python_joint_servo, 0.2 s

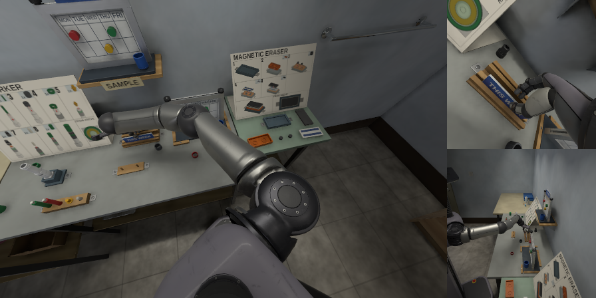R joints 87 9 76 53 -121 -69 84, 668 -34 863, 0 0 -100, 87 -49 0, 16, tips 13 25 104, 20 53 105, 5 54 105, -8 34 55. Torso joints 751. Base. Head -43 59. Camera 102 -47 1408, 38 -35 -86, -68 -74 0
arm.servo_j([1.522, 0.153, 1.326, 0.923, -2.118, -1.205, 1.473])
arm.gripper.move(0.016)
arm.move_thumb(0.013, 0.025, 0.104)
arm.move_index(0.020, 0.053, 0.105)
arm.move_middle(0.005, 0.054, 0.105)
arm.move_ring(-0.008, 0.034, 0.055)
torso.move(0.751)
base.move(0.000, 0.000, 0.000)
head.move(-0.745, 1.028)

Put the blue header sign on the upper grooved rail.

arm.servo_j([1.491, 0.115, 1.311, 0.861, -2.124, -1.170, 1.474])
arm.gripper.move(0.009)
arm.move_thumb(0.013, 0.028, 0.104)
arm.move_index(0.020, 0.051, 0.105)
arm.move_middle(0.005, 0.050, 0.105)
arm.move_ring(-0.007, 0.034, 0.056)
